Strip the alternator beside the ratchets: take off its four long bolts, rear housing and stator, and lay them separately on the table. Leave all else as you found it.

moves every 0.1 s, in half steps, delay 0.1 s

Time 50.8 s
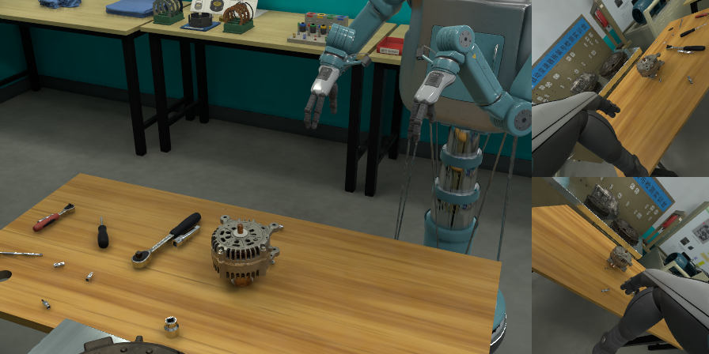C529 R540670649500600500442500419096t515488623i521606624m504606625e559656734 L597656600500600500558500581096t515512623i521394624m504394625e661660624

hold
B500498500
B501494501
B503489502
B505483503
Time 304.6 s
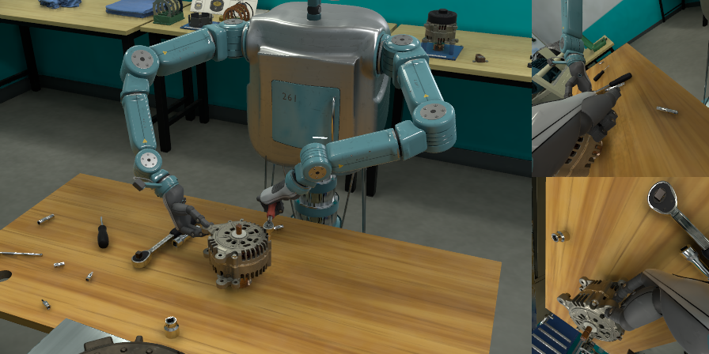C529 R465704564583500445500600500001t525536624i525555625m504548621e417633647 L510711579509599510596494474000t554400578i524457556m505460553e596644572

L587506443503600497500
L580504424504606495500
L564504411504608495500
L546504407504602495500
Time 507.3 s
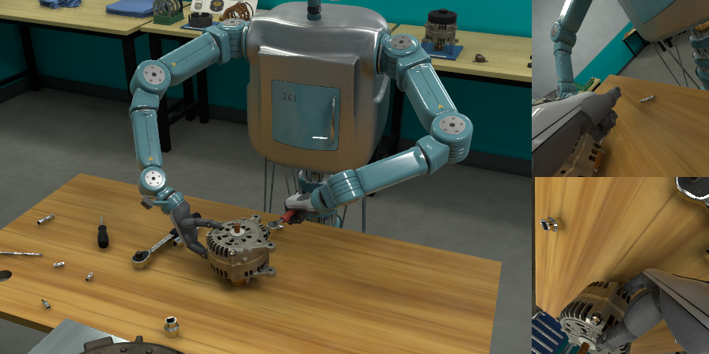C529 R471712560587500451500600500081t515499625i521595627m504594626e425640639 L519715575486598511581517444000t554400578i523457556m505459554e607652576

L501502503503500499500
L498500504501504498500
L498502499500508500500
L498502495500510500500
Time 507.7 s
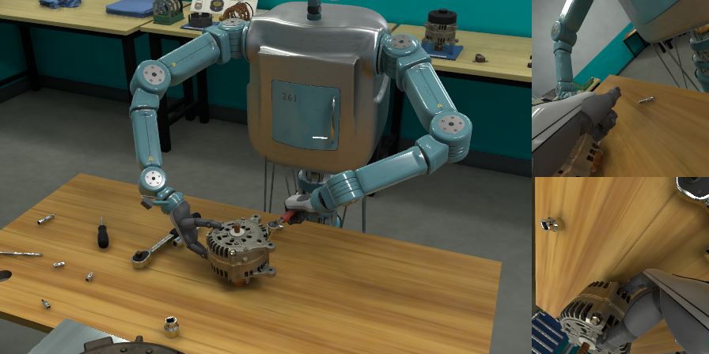C529 R471712560587500451500600500081t515499625i521595627m504594626e425640639 L519715575487598511581517444000t554400578i523457556m505459554e606652576

L496502498500510500500
L497500503500510500500
L497500501500510500500
L496500500500508500500
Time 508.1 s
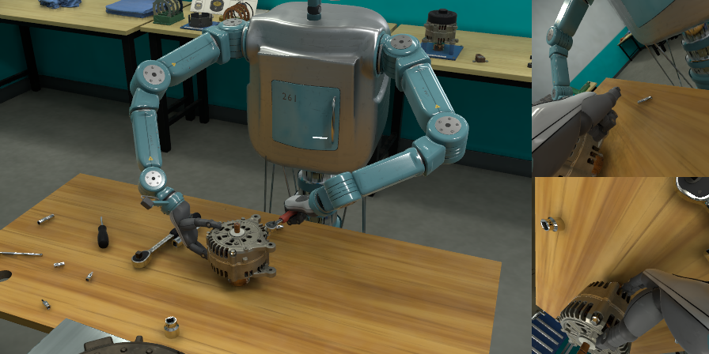C529 R470712560587500451500600500081t515499625i521595627m504594626e425640639 L518715574487598511577518438000t554400578i524457556m505459553e605653576

L496500500500508500500
L497500503
L497498501501506498500
hold
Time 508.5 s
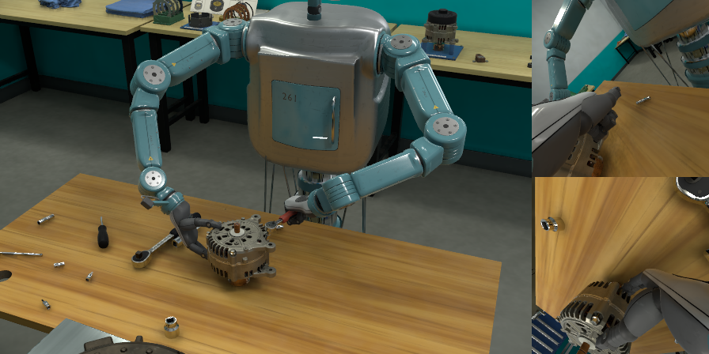C529 R471712560587500451500600500081t515499625i521595627m504594626e425640639 L518715574486598512574518435000t555400578i524457556m505460553e603653576

L497498501
hold
hold
L498496504500498489500
L501492503500496480500
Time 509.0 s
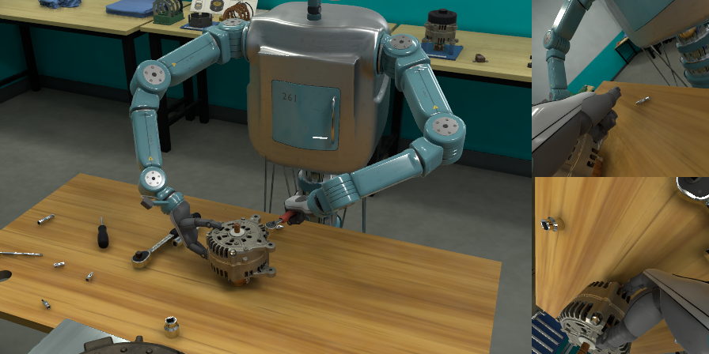C529 R471712560587500451500600500081t515499625i521595627m504594626e425640639 L518715574487598512574517435000t555400578i524457556m505460553e603653576

L504490502499498478500
L504490500499500478500
L505492498498502479500
L506492496498502479500
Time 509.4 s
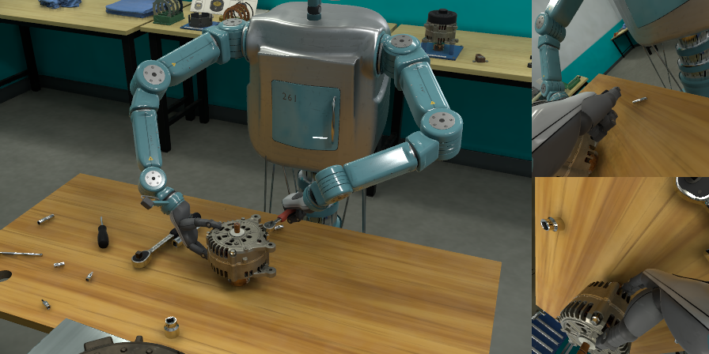C529 R471712560587500451500600500081t515499625i521595627m504594626e425640639 L520713574502599511578506437000t554400578i524457556m505460553e601649574

L506492496497502481500
L506492496497502481500
L506492496499504487500
L503494497500504491500
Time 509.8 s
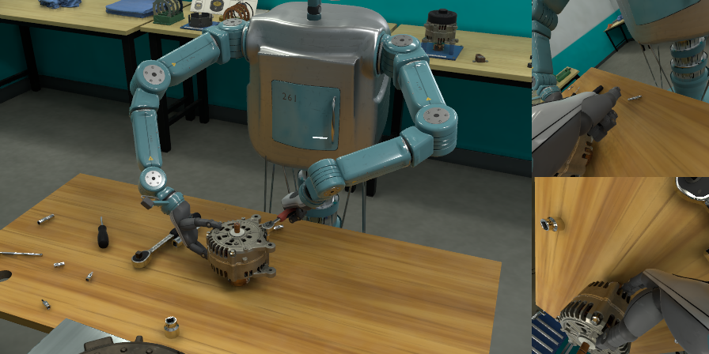C529 R471712560587500451500600500081t515499625i521595627m504594626e425640639 L522712573514599509577495437000t554400578i524457556m505459554e597646573

hold
L500500500
L501500498503502499500
L501498498503502497500
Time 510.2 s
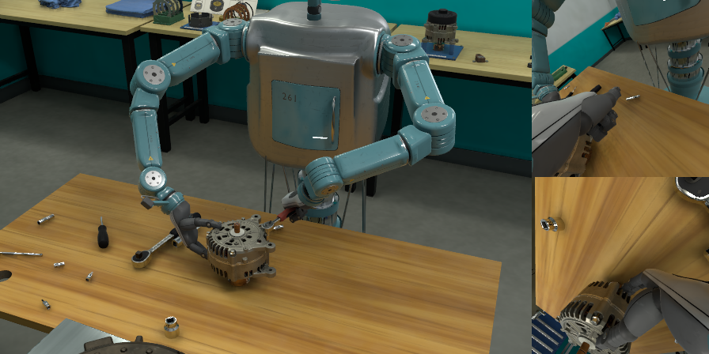C529 R471712560587500451500600500081t515499625i521595627m504594626e425640639 L522711573516598508576493436000t554400578i524457557m505459554e596645572

hold
L497500501501500498500
hold
L500502500
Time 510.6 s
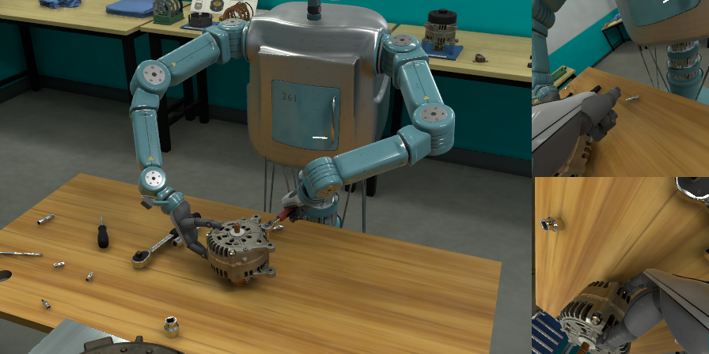C529 R471712560587500451500600500081t515499625i521595627m504594626e425640639 L522711573516598509576493435000t554400578i524457556m505460554e595645572

hold
L497502503501496498500
L493502506501492498500e501494498
L491502509501488498500e503494499
L489502510501486498500e502500501
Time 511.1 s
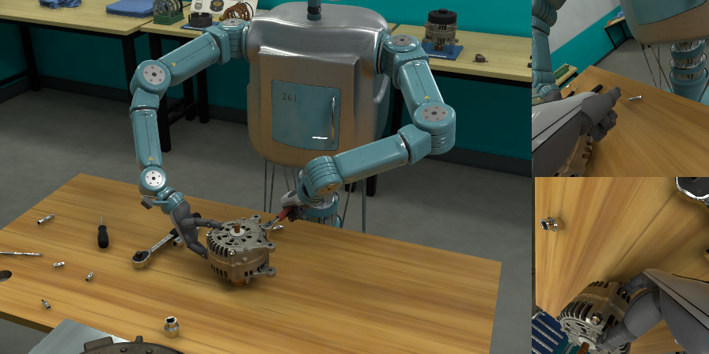C529 R471712560587500451500600500081t515499625i521595627m504594626e425640639 L521711574516598509578493438000t554400578i524457556m505460554e596645572

L489502510503486499500e502500501
L487502509503486499500
L485502509501486498500
L481502507502484496500
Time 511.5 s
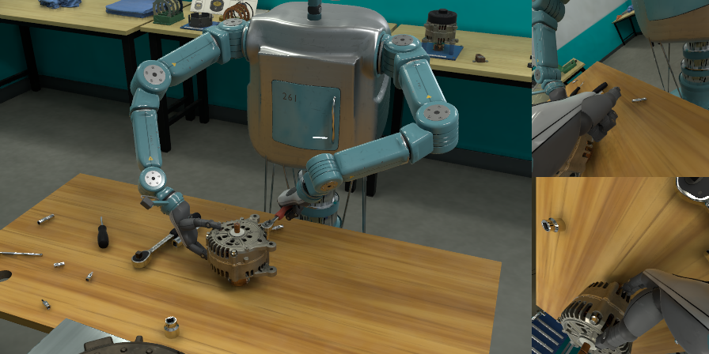C529 R470712560587500451500600500081t516499625i521595627m504594626e425640639 L520711576514598511584494446000t554400578i524457556m505460553e597644572

Rm500478498 L483502503502486496500
L485502500502490496500
R505502504t500553491 L487500499504492495500
L486502496504492495500
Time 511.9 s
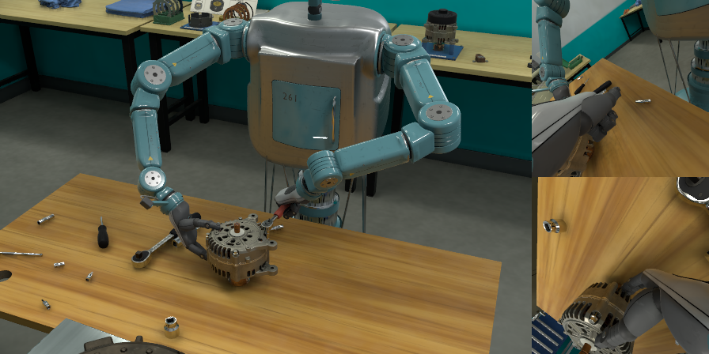C529 R470712559587500451499600499081t518499625i522596627m504594626e425640639 L518711578512599511588494452000t555400578i524458556m505460553e599644572

L486502496502492495500
L486502496502492495500
Rt499553492 L485500495505492494500
hold
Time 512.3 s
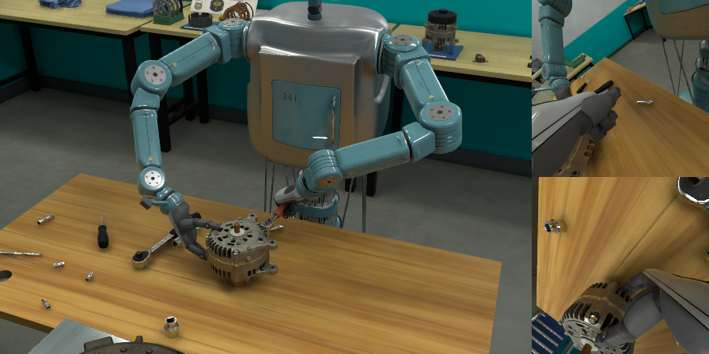C529 R470712559587500451499600499081t518499625i522596627m504595626e425640639 L517711579511599511589495455000t555400578i524458555m505460553e599644572

R498502499500500500500 L498500499501500498500
L498500499
hold
hold
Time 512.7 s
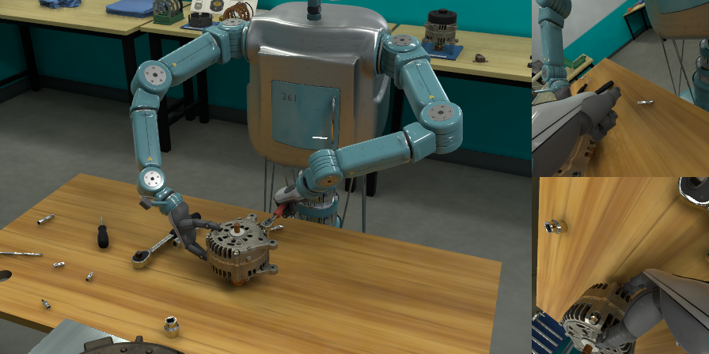C529 R470712559587501451499600499081t516499625i521596627m503595626e426640638 L517711579510599510589495454000t554400578i523458556m505459553e600644573

Rm501478498
hold
Rt500553492 L495500498502498496500
L490500493504496491500
R500502504t499553492 L487502490505494489500
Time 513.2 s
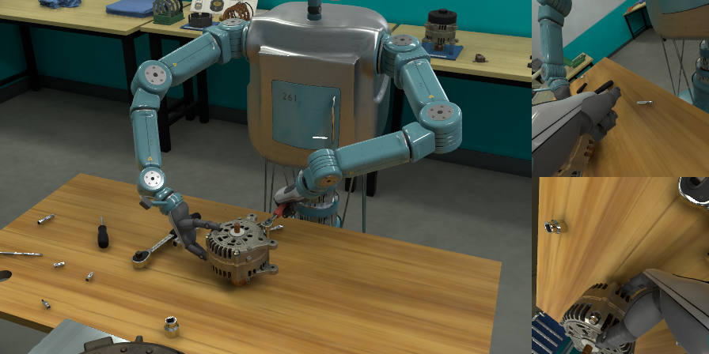C529 R470712559587501451499600500081t516499625i521596627m504595626e426640638 L517711579512599511589494455000t555400578i523458556m505459553e599644572

Re493504510 L483502490504492491500
R502502505 L480504491503490493500
L479504493503490493500
L480506491504490491500
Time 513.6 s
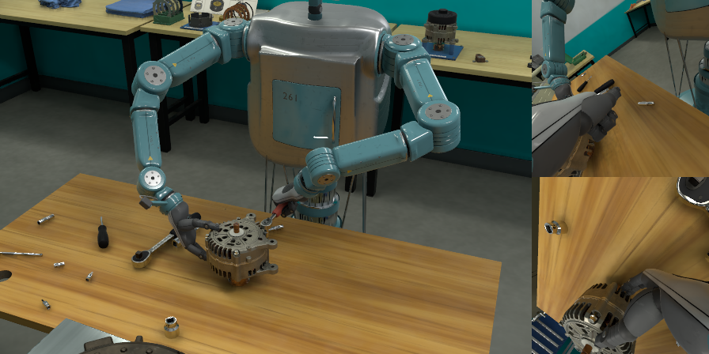C529 R469712559587501451499600499081t518499625i522596627m504595626e425641639 L516711580512599511590493458000t555400578i524458555m505460553e598644572

R506502507t497553492 L480506491506490492500
L478506490506488492500
Rt496552492 L476506489507488490500
R507502510t495552492 L477506488506488487500
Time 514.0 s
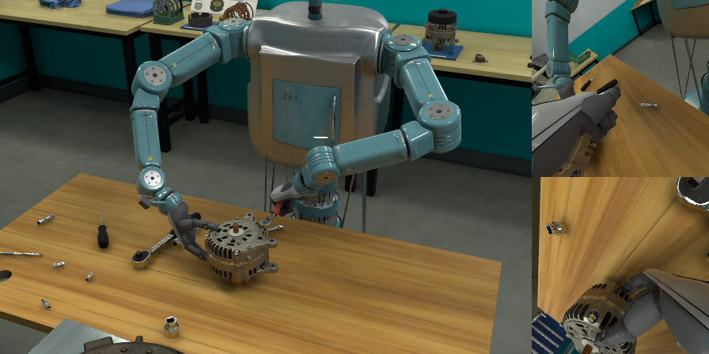C529 R469712558587500450499600499081t519500625i522596627m504595626e425641639 L515711581510599511592495462000t555400578i524458555m505460553e598644572

R508502510t500553491i498468501m500480497 L477506488508490488500
L478508486508490488500
hold
Rt498553491
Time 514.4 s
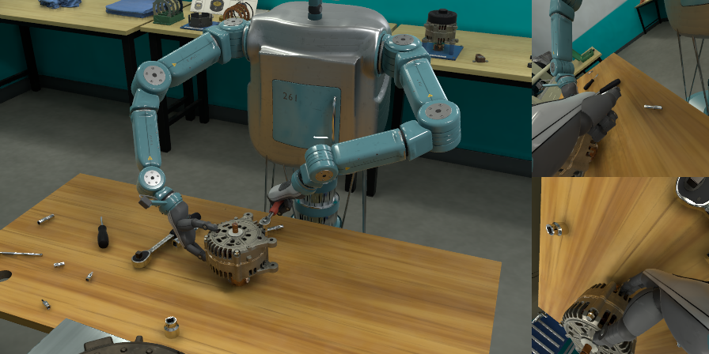C529 R469712559587500450499600498081t522500625i523597627m505595626e425641640 L513711581509599511594495465000t555400578i524458555m505460552e598643572

hold
hold
L481510485508492488500
L478510486508490488500
L479512484508490488500
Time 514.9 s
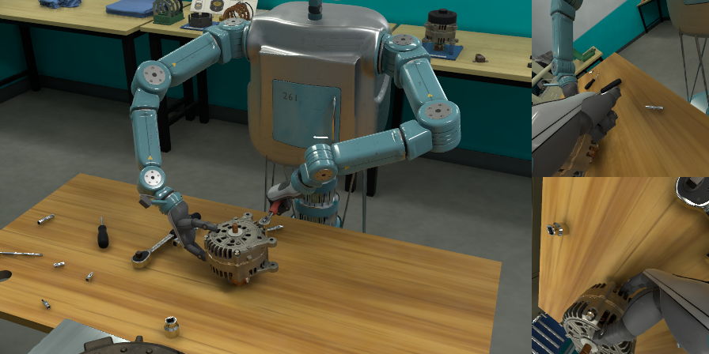C529 R469712559587501450498600498081t523500625i523597627m505595626e425641640 L512711582509599511594496467000t555400578i524458555m505460552e598643572

L476510485508488486500
L476510485508488486500
R509502509 L477510483508490486500
L480514482508490488500
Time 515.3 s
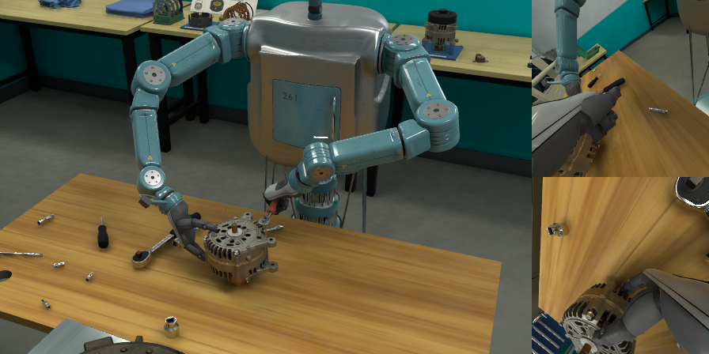C529 R469712559587501450498600498081t523501625i523597627m505595626e425641640 L510710582508599511596496471000t555400578i524458555m505460552e597643572

L480514482508490488500
hold
hold
hold
